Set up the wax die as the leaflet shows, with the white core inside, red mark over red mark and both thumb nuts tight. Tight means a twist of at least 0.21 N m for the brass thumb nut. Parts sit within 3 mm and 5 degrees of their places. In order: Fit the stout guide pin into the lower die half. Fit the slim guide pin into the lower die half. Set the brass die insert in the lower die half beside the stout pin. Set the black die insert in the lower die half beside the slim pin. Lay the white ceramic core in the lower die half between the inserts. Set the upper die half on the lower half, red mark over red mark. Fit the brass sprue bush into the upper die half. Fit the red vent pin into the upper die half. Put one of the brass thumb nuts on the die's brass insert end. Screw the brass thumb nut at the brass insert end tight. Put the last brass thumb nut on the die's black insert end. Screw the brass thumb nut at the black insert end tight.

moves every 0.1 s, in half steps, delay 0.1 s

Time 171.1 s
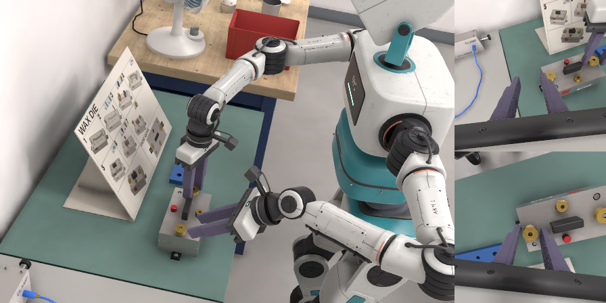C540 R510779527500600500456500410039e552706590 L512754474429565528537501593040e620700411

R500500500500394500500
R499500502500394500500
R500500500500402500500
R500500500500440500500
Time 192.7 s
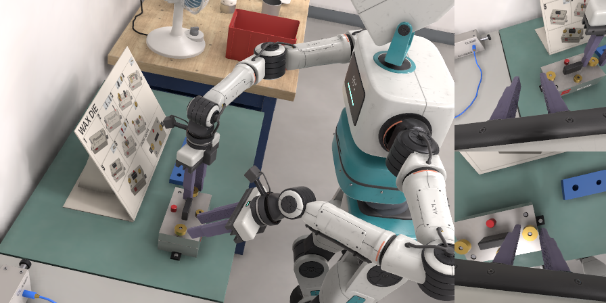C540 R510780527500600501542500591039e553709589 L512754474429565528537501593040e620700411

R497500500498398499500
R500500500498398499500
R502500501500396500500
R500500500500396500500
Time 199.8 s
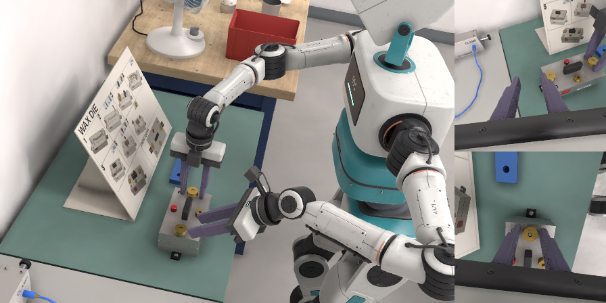C540 R510780527500600500597500478040e553710589 L512754474429565528537501593040e620700411

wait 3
R500470500
R502440501499498502520
R505430504494492511500e488480541
R509438507492484519500e486484563
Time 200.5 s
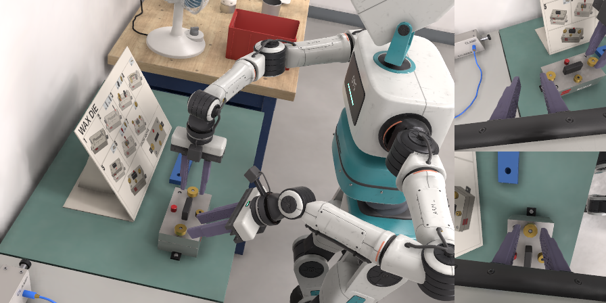C540 R510774527499600500598501478040e552707590 L512754474429565528537501593040e620700411

R511448512491480524500e488486570
R514458511490478525500
R514462508489476527500
R513462510490476528500
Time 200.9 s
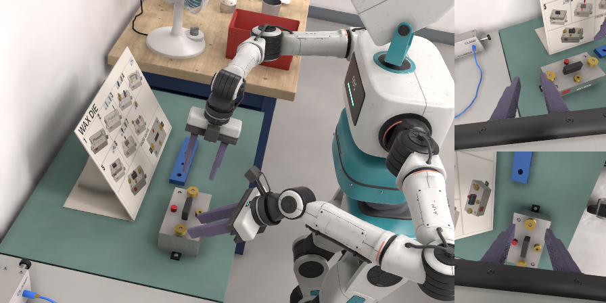C540 R512762529482598492598517491060e549704605 L512754474429564528537500593040e620700411

R515464510492476527500
R515464510490476525500
R515462510490476525500
R514462508490478525500
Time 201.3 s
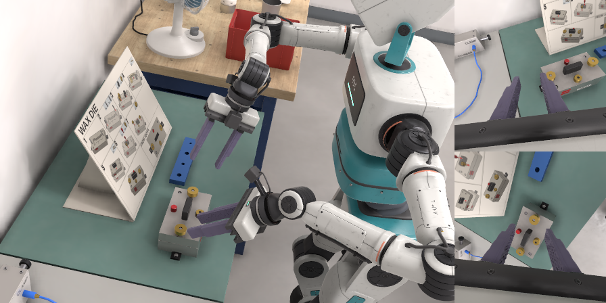C540 R515754531464591479592538507060e550702619 L512754474429564528537500593040e620700411

R513468506491482521500
R509476505493486515500
R505488504498492509500
hold
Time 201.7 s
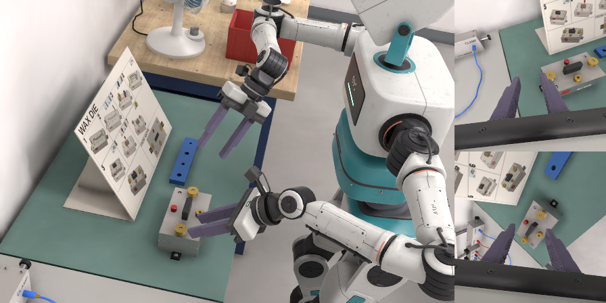C540 R518746533454583468583553516060e552702629 L512754474429564528537500593040e620700411

hold
hold
hold
hold
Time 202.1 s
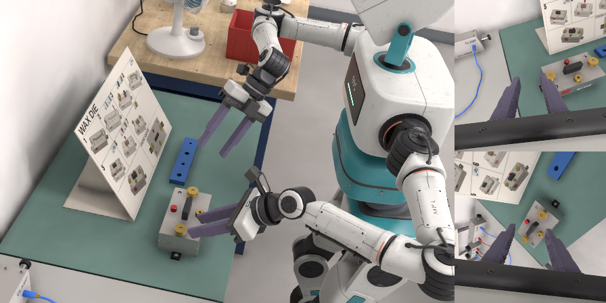C540 R518746533453582467582554517060e552702629 L512754474429565528537501593040e620700411

hold
hold
hold
hold
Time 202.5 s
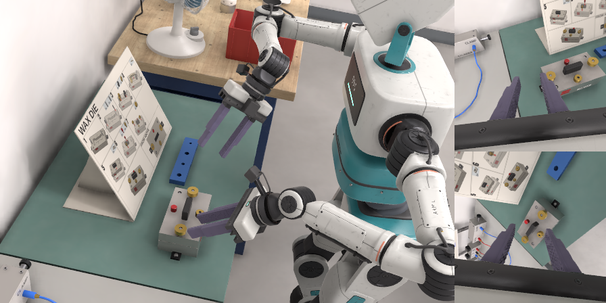C540 R518746533453582467582554517060e552702629 L512754474429565528537501593040e620700411

done
